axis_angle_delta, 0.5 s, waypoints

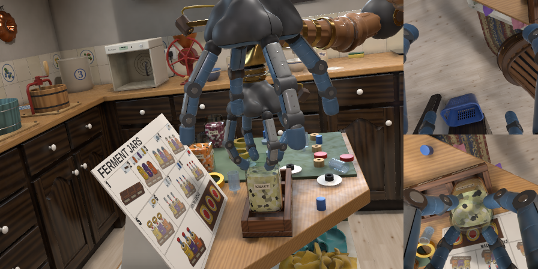R 609 -111 170, 0 1 -100, 100 4 0, 60, tips 0 -39 178, 40 0 178, 0 41 179, -40 0 179. L 712 192 344, 0 0 -100, 0 -100 0, 195, tips 0 110 179, 110 0 179, 0 -110 179, -110 0 179. Base. Camera 912 736 491, -19 -94 -26, -96 24 -14

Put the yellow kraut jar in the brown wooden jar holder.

right position: 0.0 0.0 -0.8; rotation: -0.48 0.18 0.86 0.3; gripper: 4.6; thumb: 0.0 2.0 -0.9; index: -3.0 0.1 -1.4; middle: 0.0 -3.2 -1.5; ring: 3.0 0.2 -1.4
left position: 0.0 0.0 0.0; rotation: 0.04 -1.00 -0.04 0.1
base: 0.0 0.0 0.0
